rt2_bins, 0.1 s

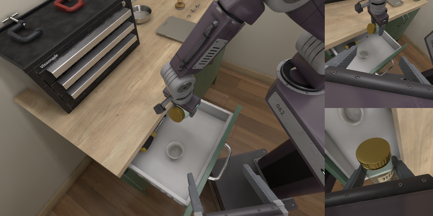R 403 -254 947, -16 -22 -96, 63 -78 7, 65. L 413 27 1114, -9 -78 -62, -100 9 3, 110. Camera 523 79 1517, -6 -53 -85, -97 21 -6

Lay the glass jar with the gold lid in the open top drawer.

0 121 128 117 121 141 132 127 128 128 128 128 128 128 0
